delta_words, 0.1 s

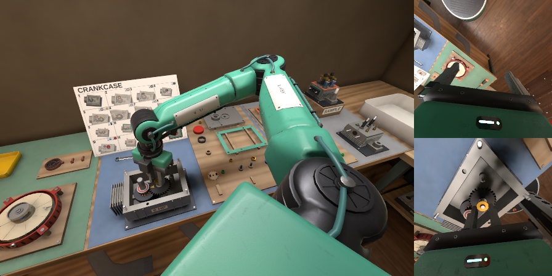R -162 498 342, -3 99 -10, 93 -1 -38, 26. L -517 170 -49, 0 100 0, -66 0 -75, 110. Base. Head -49 42. Camera 598, 0 68 74, 100 0 0

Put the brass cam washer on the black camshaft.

R left 1 down 5 close 26 L right 0 tipaway 0 B500500500 E501500
